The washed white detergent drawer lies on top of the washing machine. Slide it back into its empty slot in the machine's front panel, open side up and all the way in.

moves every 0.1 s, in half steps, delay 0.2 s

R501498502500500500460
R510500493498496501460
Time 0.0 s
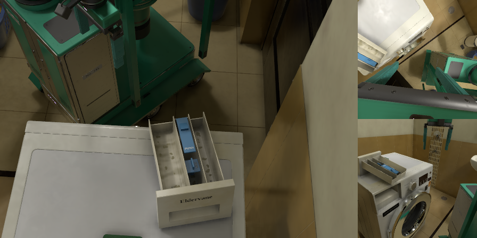C561 R471738433500600500434500575128e418644517

R522502479497490502460
R540508457494482502500
R556510435492474503460
R568512421491468504474
R576514415488464504500
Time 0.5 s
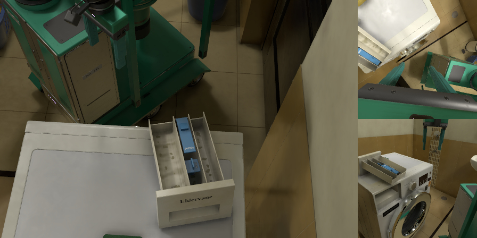C561 R476739426499600497427501568088e422645514

R577514412487462502500
R575512414488464504500
R577512412488464504500
R578514414488464504500
R574512412487464502500
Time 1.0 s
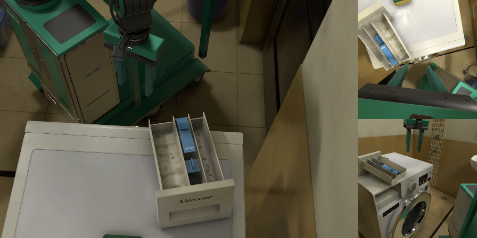C561 R496743404498599488409503541062e440655498

R577514412487464502500
R577512412487464502500
R578514414490462503500
R574514415490464503500
R566518421488466501500
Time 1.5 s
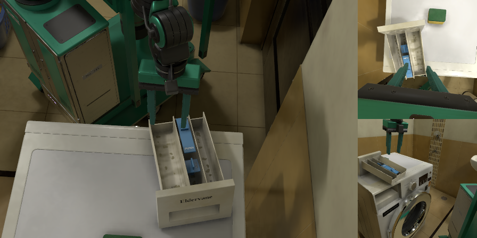C561 R515746381500598478400502509062e458671484

R552518436488472501500
R532518459493482500500
R519512478496488501500
R508506491
hold
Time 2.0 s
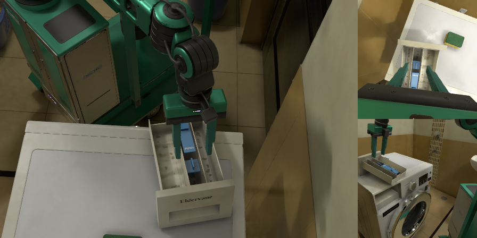C561 R529751366504596472401500484062e468692470

R501498502
hold
hold
hold
hold
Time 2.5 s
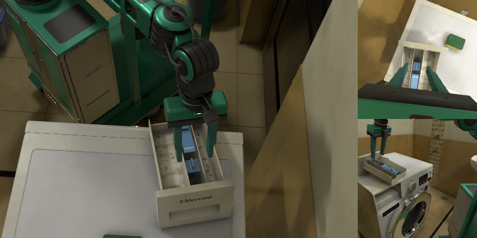C561 R529752365505596471402500483062e469693469

hold
hold
hold
R503514498
R504530492
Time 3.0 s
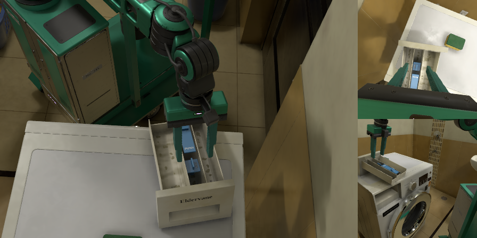C561 R529752365505596471401500483062e469693469

R506546488
R505550486499500498500
R504554485
R502552483
R505546486
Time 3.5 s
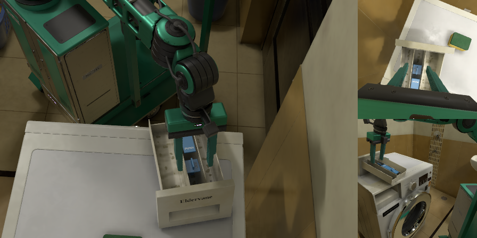C561 R530761362505596471401500483062e469696468

R503536490
R504520495
hold
hold
hold
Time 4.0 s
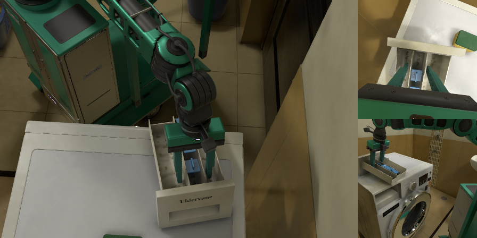C561 R530771359505596471401500483062e470700465

hold
R501500502500500500460
R501500502500500500460
R501500502500500500460
hold
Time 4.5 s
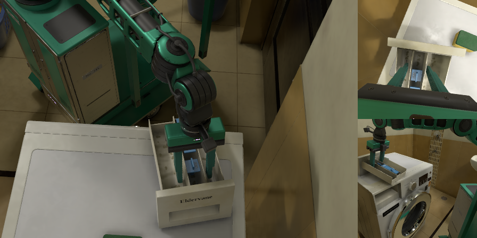C561 R530771359505596471401500483062e470700465

R501498502500500500460
R501498502500500500490
R501488502500500500490
R503466500500500500490
R503444500
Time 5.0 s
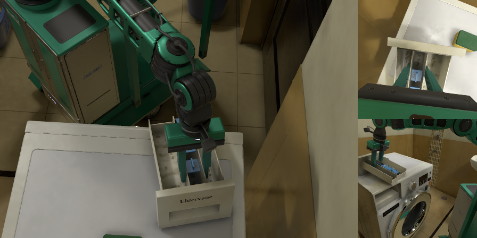C561 R530771359505596471401500483044e470700465

R501432502
R501440502
R501464502
R501486502
hold
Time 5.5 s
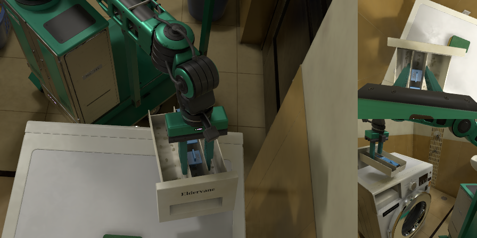C561 R530757359506596471402501483044e470701464

hold
R503498500498500501500
hold
hold
hold
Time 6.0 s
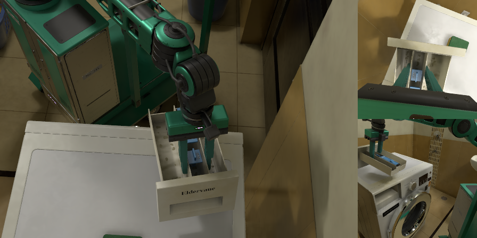C561 R530757359505596471402500483044e470702464

hold
Re492506489
Re497512490
Re499518488
Re502522486
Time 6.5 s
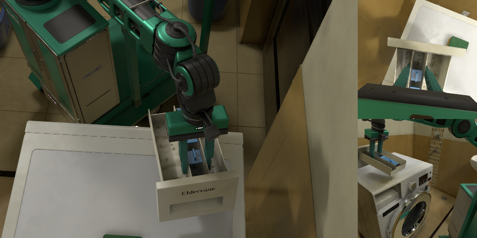C561 R530757359505596471402500483044e470702464

Re504530485
R501498502e506538481
Re506546478
Re504544479
R503498508500494500500
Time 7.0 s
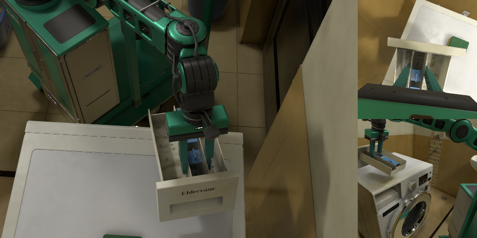C561 R530757359506596471402500483044e474708463

R505498516500486500500
R506496528498476501500
R506500535498470501500
R508496541498466501500
R511496544501462502500
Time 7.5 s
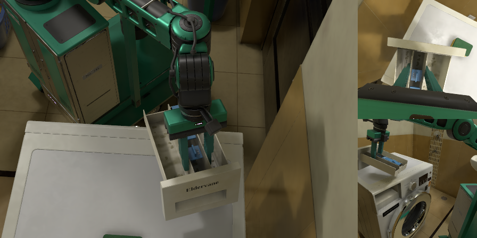C561 R531757363509595472405500470044e474706465

R512496546501462502500
R509498546500462500500
R509498546500462500500
R509498546500462500500
R511498544500462500500
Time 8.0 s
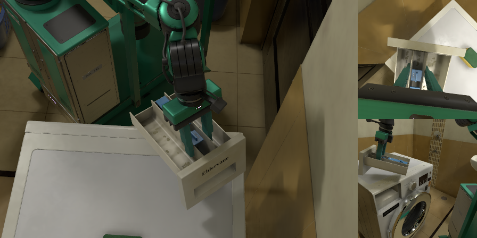C561 R533758374517596476420499440044e462688468

R508496544500464500500
R508498544502464499500
R508498544500462500500
R508500544500462500500
R509498546500462500500
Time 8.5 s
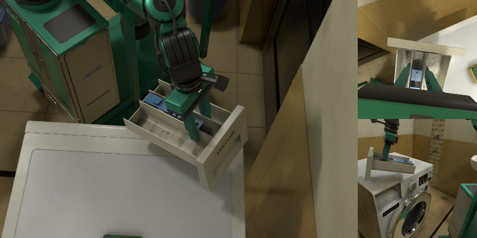C561 R535758386525596484445500416044e452679470

R508498544500462500500
R508498544500462500500
R506498545500464500500
R506500545500464500500
R508500547500462500500
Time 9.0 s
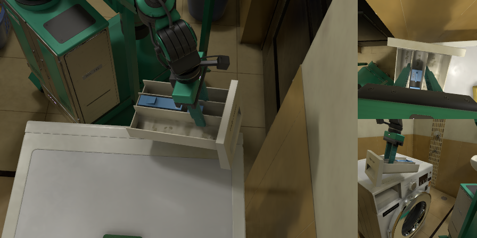C561 R536758397528596493477499403044e446675471

R507498542500464500500
R507498542500464500500
R506498545501462502500
R506500545501462502500
R505500544500464500500
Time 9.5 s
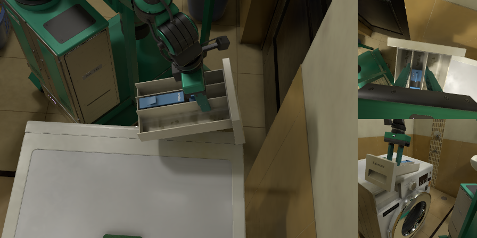C561 R538759409529596503511499401044e444672473

R505500544502462499500
R506498545502462499500
R506500545500464500500
R505498546500464500500
R505500544500462500500
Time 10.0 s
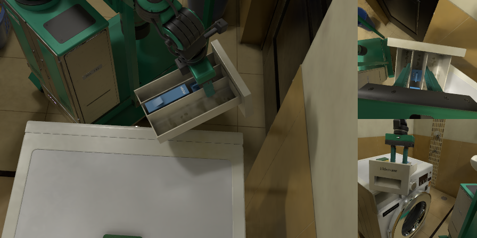C561 R539759420526596513545500410044e444671474

R504500542500462500500
R505498544500464500500
R506498545500464500500
R505500544500462500500
R502500543500462500500
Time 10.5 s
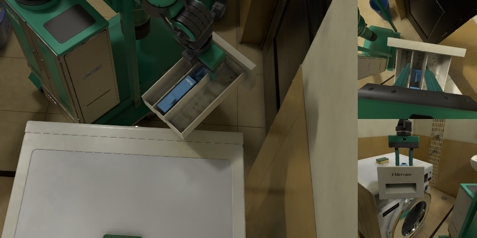C561 R539759432520596521572500431044e447670477

R504498545501462502500
R504498542501464502500
R506502541502464499500
R504500542502464499500
R502504543500462500500
